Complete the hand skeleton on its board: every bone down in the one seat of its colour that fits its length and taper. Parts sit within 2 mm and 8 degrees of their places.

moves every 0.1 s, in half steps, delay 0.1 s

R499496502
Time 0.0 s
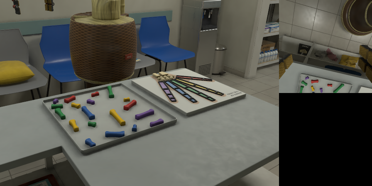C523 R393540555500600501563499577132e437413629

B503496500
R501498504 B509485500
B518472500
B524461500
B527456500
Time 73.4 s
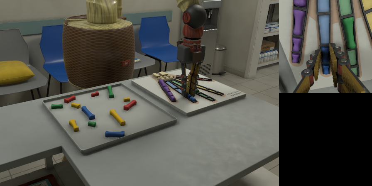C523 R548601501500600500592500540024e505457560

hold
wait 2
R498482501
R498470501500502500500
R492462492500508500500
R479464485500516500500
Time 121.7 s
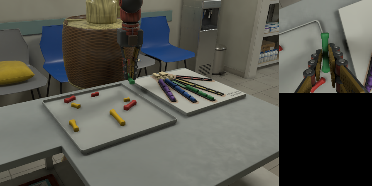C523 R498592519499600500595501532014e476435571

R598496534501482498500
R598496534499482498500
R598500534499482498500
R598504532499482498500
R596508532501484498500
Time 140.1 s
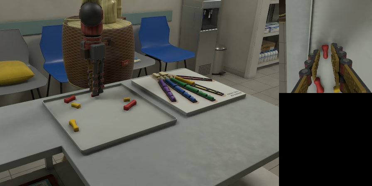C523 R460603505500600500569500427025e456444558

R499504502
hold
R499498504500502500500
R501498502500502500475
hold
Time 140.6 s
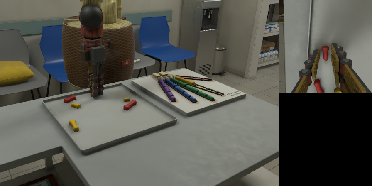C523 R460605505500600500568500427025e456445557

Re505494486
hold
hold
hold
hold
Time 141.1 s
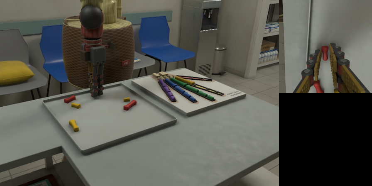C523 R460605505500600500568500427015e456444556

hold
R499496502
hold
hold
hold
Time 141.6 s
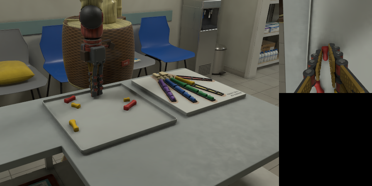C523 R460605505500600500568500427014e456444556

R501478504
R501460504500498500500
R510448506500494500500
R523452510500488500500
R548462518501476502500
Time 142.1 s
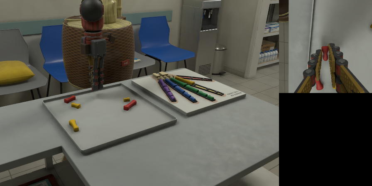C523 R461597506500600500570500429014e456440560

R569472527500464500500
R590482534500454500500
R599488538500448500500
R604496540502446499500
R604496540501446498500
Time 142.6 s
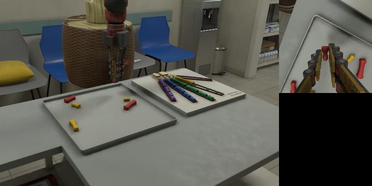C523 R485592514499600500593501464014e470435568

R604498540501446498500
R604498540501446498500
R604498540501446498500
R605496538499446498500
R603496539499446498500
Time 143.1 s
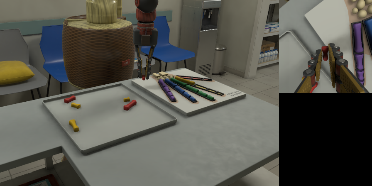C523 R509592522499600500600501508014e481435572

R604498540501446498500
R604498540501446498500
R605496538501446498500
R603496539501444498500
R603498539501444498500
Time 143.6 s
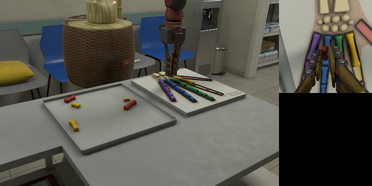C523 R540592533499600500581501559014e499438579

R603502539499446498500
R603504539499446498500
R603508537501446498500
R599510536501448498500
R585514531501456498500
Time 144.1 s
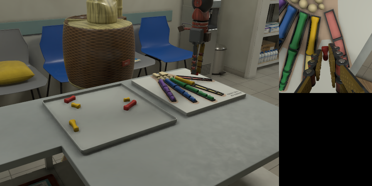C523 R567594542499600500544500590014e514445583

R567512526499464498500
R544510517499474498500
R525504510499484498500
R509500504
R500498500501498498500
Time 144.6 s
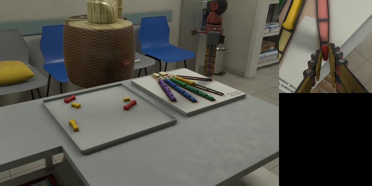C523 R579597546499600500524501597014e520449585

hold
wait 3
R498496499
hold
hold
hold
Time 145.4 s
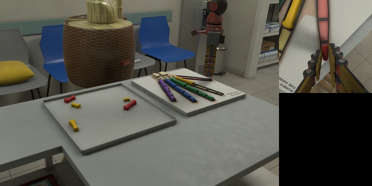C523 R579597546500600500524500597014e520449585

R496506499
R494514500
R494518500
R496512499
R496508499
R498504501500500500510
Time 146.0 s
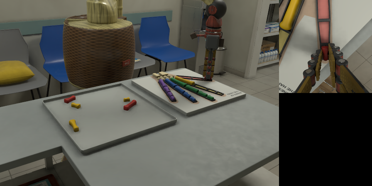C523 R578601546500600500524500597014e521452584

R498502501500500500508
hold
hold
hold
hold
hold
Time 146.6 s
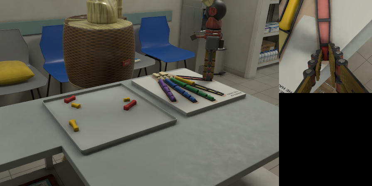C523 R578602546500600500524500597014e522452584

hold
hold
hold
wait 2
R496484501
R494470500500502500505
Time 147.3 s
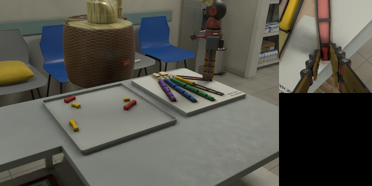C523 R578601546500600500524500597022e521452584

R488462495500504500500
R477462490500508500500
R456470481500516500500
R435478474500526500500
R415488467500532500500
